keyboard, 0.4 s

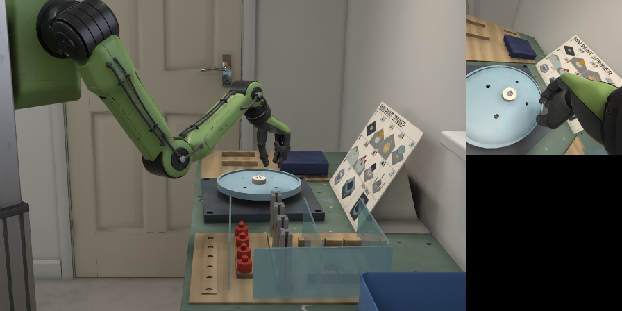R 110 474 1677, 1 100 0, 77 -1 63, 24, tips 15 27 124, 23 67 126, 6 66 125, -10 40 66. Base. Camera 627, 0 27 96, 100 -1 0

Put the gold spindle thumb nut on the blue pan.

> d15 r7 s45 e9
